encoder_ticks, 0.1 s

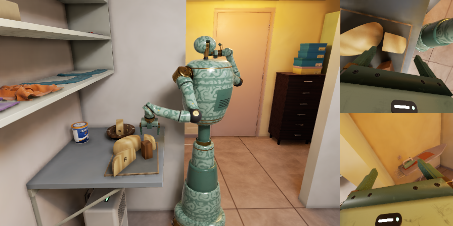R joints 7 60 58 135 -104 84 -7, 323 -360 644, 86 50 -7, 48 -86 -18, 110. L joints -43 9 65 123 104 -120 -37, 75 489 146, 30 -18 -94, -61 -79 -5, 104. Torso joints 628. Base. Camera -1029 1234 718, 73 -61 -31, -65 -76 -1
2128,2726,2704,3579,859,3007,1972,110,1556,2145,2792,3450,3236,679,1624,104,628,0,0,2048

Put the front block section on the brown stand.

2127,2726,2703,3579,859,3007,1972,110,1569,2139,2782,3442,3216,683,1615,104,628,0,0,2048
